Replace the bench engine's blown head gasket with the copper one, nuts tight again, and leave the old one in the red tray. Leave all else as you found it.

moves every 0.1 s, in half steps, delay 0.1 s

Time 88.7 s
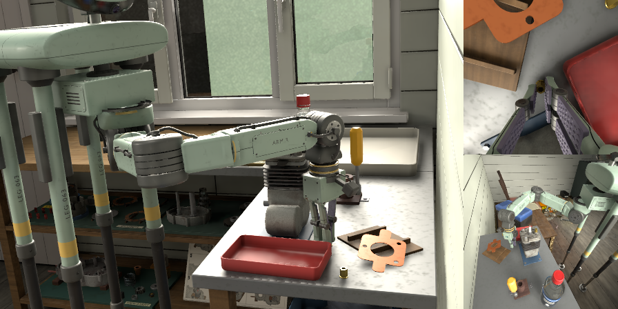C515 R543628537500600500423500436012e462567497

hold
R502502500500500500500
hold
hold
hold
R500500500
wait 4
R500500500500500500510
hold
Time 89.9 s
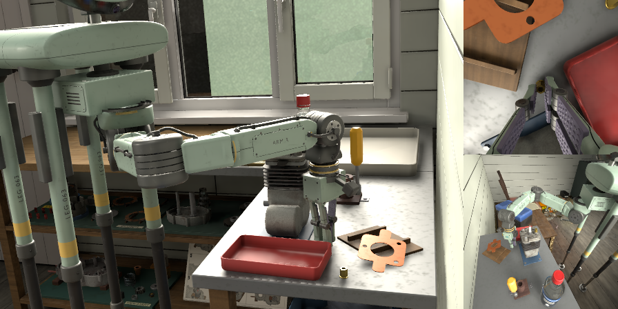C515 R543628537500600500423500436013e462567497

hold
hold
R500492500
R498480500
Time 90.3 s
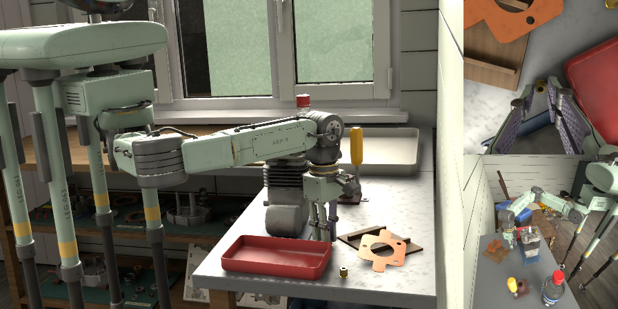C515 R543628537500600500423500436023e462567497

R498456500500510500500
R498430500500526500500e497460507
R498408502500544500500e498442512
R497388505500560500500e497430517
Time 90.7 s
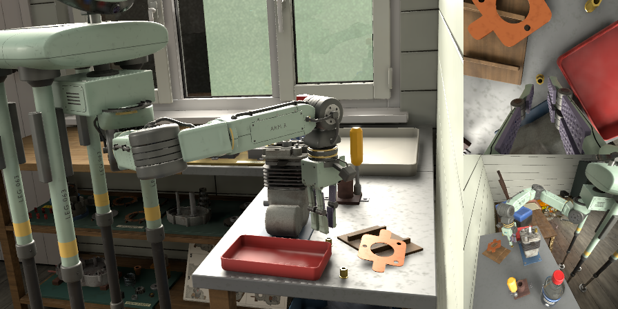C515 R543617537500600500416500446022e461563497

R495378509500570500500e497424523
R492376513500574502500e496420527
R487376520500582502500e496426529
R484378527500588500500e498442527
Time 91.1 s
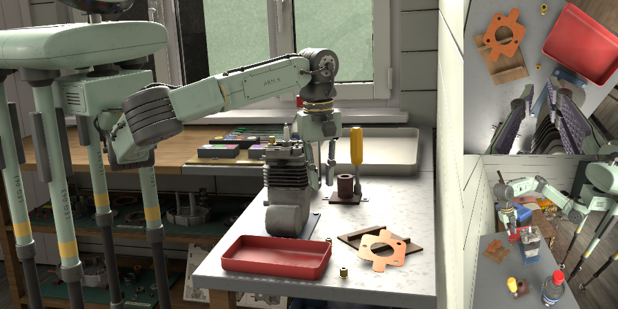C515 R541592539500600500400500494023e460547502

R477384536500598500500e498450527
R471392545500604502500e498450527
R464404554500610502500e498456525
R459422561500612500500
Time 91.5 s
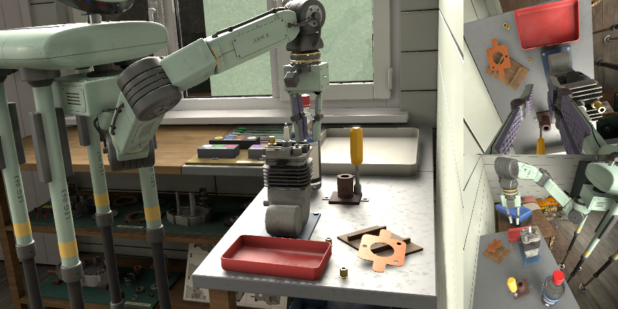C515 R536568547500600500421500561023e459535507

R454446568500608500500e480452527
R447464577500608502500e489470518
R448492579502604502500e505500503
R453530572502600502500e516526487
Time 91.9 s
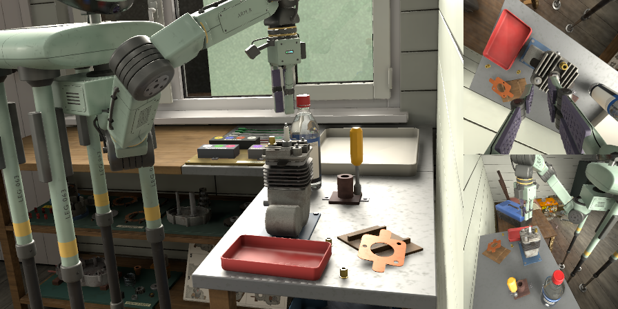C515 R525557562500600499487501599023e456526512

R462558556502584502500e529548475
R479574532500548502500e528556471
R493572509
R500556500
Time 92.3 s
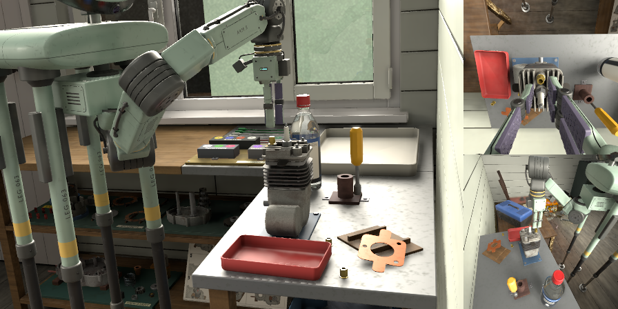C515 R519569572500600499534501594023e460533509

R500536498
R500518500
hold
hold
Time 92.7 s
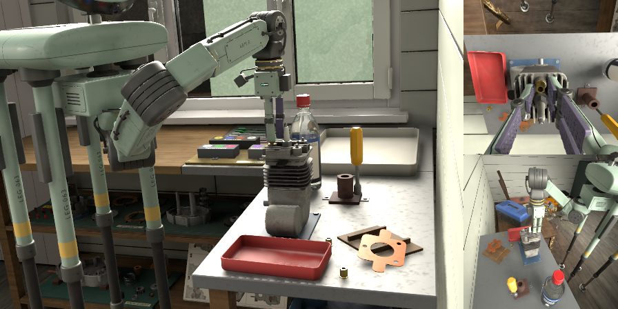C515 R519575572499600500534500594023e461538507

R500500500502504498477
R500500498502506498500
R500500498500506500500
R500500500500498500500
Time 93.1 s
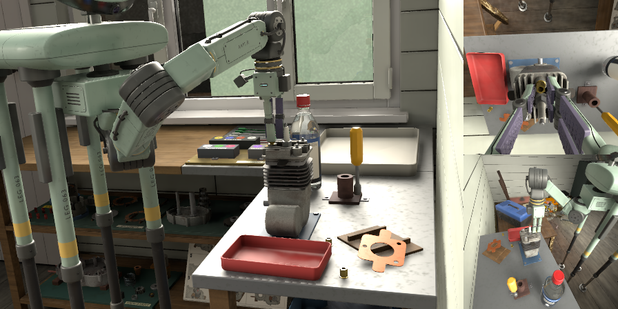C515 R519575571500600500537499593015e460538506

R500500502500476500500
R500500502500448500500
R500500502500418500500e535542492
R500500502500396500500e528534496
